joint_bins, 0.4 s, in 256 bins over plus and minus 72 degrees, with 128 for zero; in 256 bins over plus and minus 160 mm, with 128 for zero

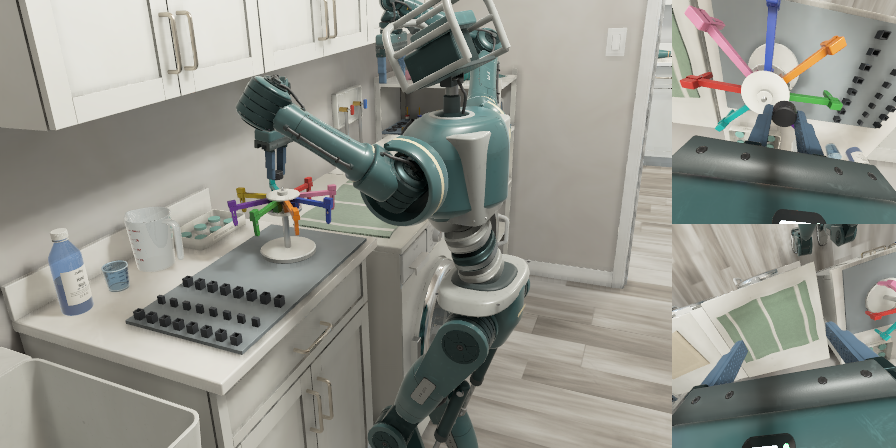R joints 164 53 -127 91 -49 116 -146, 346 -331 419, 0 0 -100, 0 100 0, 110. L joints 134 32 -116 102 120 -81 61, 441 132 250, 11 0 -99, -1 100 0, 31. Torso joints 421. Base. Camera -471 1254 680, 51 -77 -37, -85 -53 -6

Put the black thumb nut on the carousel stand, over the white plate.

128 128 128 128 128 128 128 255 128 115 125 119 132 130 157 0 127 128 128 128
